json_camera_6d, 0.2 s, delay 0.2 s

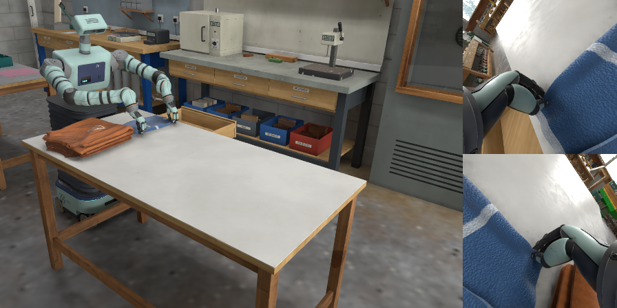R -486 -118 2129, -13 87 48, 77 39 -50, 0, tips 15 36 102, 18 48 105, 4 45 103. L -344 -186 2295, -14 87 47, -76 -40 51, 1, tips 14 -34 102, 17 -48 104, 2 -47 104. Base. Camera 1575, 3 -92 -40
{"right": {"position": [-0.486, -0.118, 2.129], "rotation": [0.624, -0.298, 0.722, 0.770, 0.393, -0.503], "gripper": 0.000, "thumb": [0.015, 0.036, 0.102], "index": [0.018, 0.048, 0.105], "middle": [0.004, 0.045, 0.103]}, "left": {"position": [-0.344, -0.186, 2.295], "rotation": [-0.629, 0.291, -0.721, -0.764, -0.400, 0.506], "gripper": 0.001, "thumb": [0.014, -0.034, 0.102], "index": [0.017, -0.048, 0.104], "middle": [0.002, -0.047, 0.104]}, "base": [0.000, 0.000, 0.000]}

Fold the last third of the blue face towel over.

{"right": {"position": [-0.487, -0.118, 2.130], "rotation": [0.625, -0.300, 0.721, 0.770, 0.390, -0.505], "gripper": 0.000, "thumb": [0.018, 0.065, 0.084], "index": [0.016, 0.025, 0.093], "middle": [0.004, 0.036, 0.098]}, "left": {"position": [-0.344, -0.187, 2.295], "rotation": [-0.630, 0.292, -0.720, -0.765, -0.394, 0.510], "gripper": 0.000, "thumb": [0.018, -0.064, 0.084], "index": [0.016, -0.025, 0.092], "middle": [0.004, -0.036, 0.099]}, "base": [0.000, 0.000, 0.000]}
